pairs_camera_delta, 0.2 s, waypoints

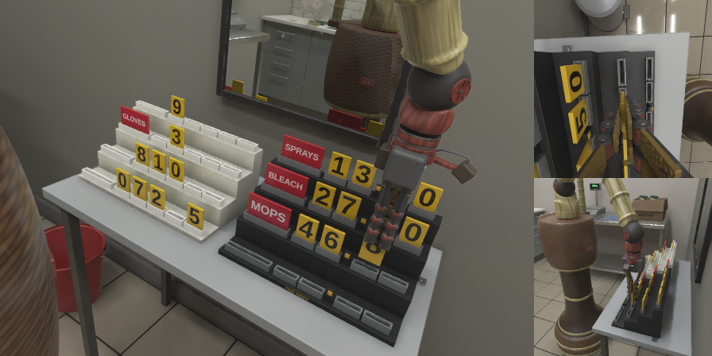R 203 103 652, -14 86 49, -51 37 -78, 5. Base. Camera 1272, 13 -86 -49

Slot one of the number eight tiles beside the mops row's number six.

position x=-2 y=-1 z=+1 rotation rx=-0.4 ry=-0.2 rz=+0.0 grip=-5 | base forward=+0 left=-1 turn_left=+0.0
